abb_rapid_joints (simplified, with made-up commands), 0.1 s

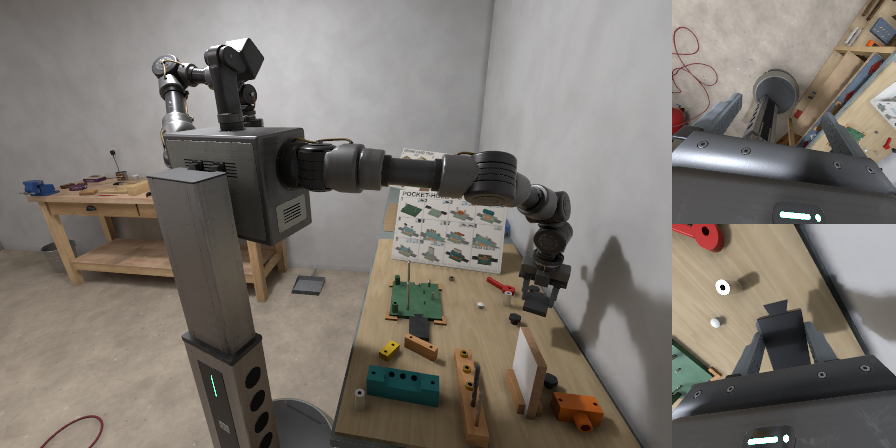R joints 85 77 -120 57 -52 20 -99, 378 -762 114, 12 2 -99, -8 -100 -3, 55. L joints 149 40 -112 133 -73 44 -145, 359 260 488, 1 0 -100, 57 -82 0, 110. Torso joints 888. Base. Camera -580 -712 691, 78 50 -37, 52 -85 -5
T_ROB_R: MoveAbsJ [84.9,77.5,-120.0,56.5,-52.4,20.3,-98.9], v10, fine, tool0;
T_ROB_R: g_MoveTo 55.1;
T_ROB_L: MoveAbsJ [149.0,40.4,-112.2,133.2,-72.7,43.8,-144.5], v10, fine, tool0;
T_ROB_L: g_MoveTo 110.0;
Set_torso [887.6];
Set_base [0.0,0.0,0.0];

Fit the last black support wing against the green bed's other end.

T_ROB_R: MoveAbsJ [84.8,78.5,-114.1,67.5,-57.2,11.5,-73.1], v500, fine, tool0;
T_ROB_R: g_MoveTo 45.1;
T_ROB_L: MoveAbsJ [149.1,40.5,-112.2,133.3,-72.7,43.8,-144.5], v10, fine, tool0;
Set_base [-0.1,0.0,0.0];
